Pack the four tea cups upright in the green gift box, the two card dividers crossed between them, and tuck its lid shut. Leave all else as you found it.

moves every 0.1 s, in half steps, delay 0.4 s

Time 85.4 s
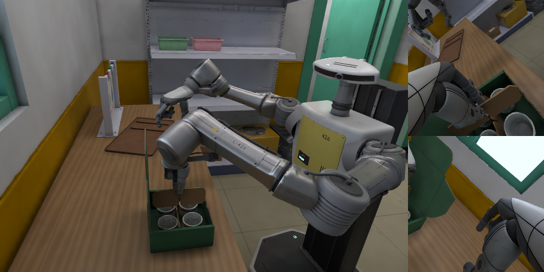C525 R475597478482598490414479453040t513512629i516589630m507547580r489544571e513585578 L488620415500600500519500402000t517457634i526442635m507442635r489453560e571585363

L503540500t499488495e501520498
L503538500t498488495
L503530500t498488496
L502518501t498488496
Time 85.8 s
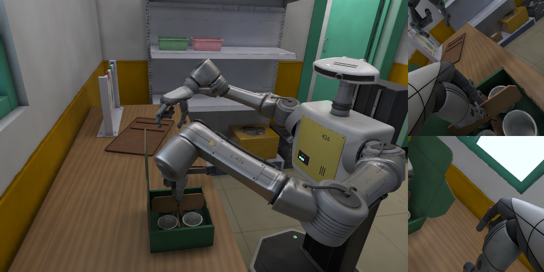C525 R475597477482598490414479453040t513512629i516589630m507547580r489544571e513585578 L488626415499600507518507402000t517457634i526442635m506442635r489453560e572591361

Lt498488496
L503502500t498488496
Lt498488496
Lt498488496
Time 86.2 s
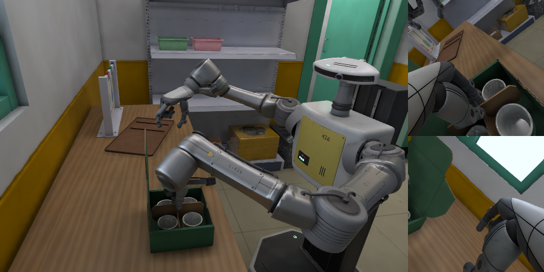C525 R475597478482598490414479453040t513512629i516589630m507547580r489544571e513585578 L488633415499600507518507402000t517457634i526442635m506442635r489453560e572594361

Lt499493498i499504499m500503499
L503500500t500499500i500501500m500501500
Lt500501500i500499500m500499500
hold
L503490500t500501499i500499499m500499499
